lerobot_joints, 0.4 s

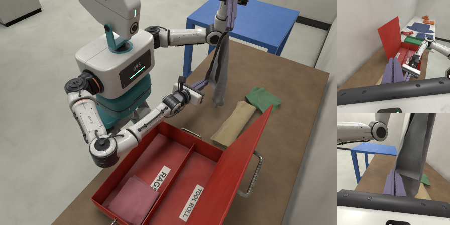R joints 90 30 -91 113 102 -13 -12, 404 168 190, 7 97 -24, 100 -7 0, 2. L joints 93 31 -4 85 94 -115 -172, 451 196 468, 39 -80 -47, -85 -51 16, 2. Torso joints 292. Base. Camera 715 -578 904, -37 53 -76, 82 57 1
{"right_j1.pos": 90.1, "right_j2.pos": 29.7, "right_j3.pos": -91.0, "right_j4.pos": 112.7, "right_j5.pos": 101.5, "right_j6.pos": -13.2, "right_j7.pos": -12.2, "right_grip.pos": 2, "left_j1.pos": 92.9, "left_j2.pos": 30.7, "left_j3.pos": -4.3, "left_j4.pos": 85.3, "left_j5.pos": 93.7, "left_j6.pos": -115.1, "left_j7.pos": -172.3, "left_grip.pos": 1, "t1.pos": 292.1, "forward.pos": 0.0, "left.pos": 0.0, "turn_left.pos": 0.0}

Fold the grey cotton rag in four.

{"right_j1.pos": 90.3, "right_j2.pos": 29.4, "right_j3.pos": -91.2, "right_j4.pos": 112.5, "right_j5.pos": 101.3, "right_j6.pos": -13.0, "right_j7.pos": -11.8, "right_grip.pos": 4, "left_j1.pos": 93.0, "left_j2.pos": 30.7, "left_j3.pos": -4.3, "left_j4.pos": 85.2, "left_j5.pos": 93.7, "left_j6.pos": -115.1, "left_j7.pos": -172.4, "left_grip.pos": 0, "t1.pos": 291.8, "forward.pos": 0.0, "left.pos": 0.0, "turn_left.pos": 0.0}
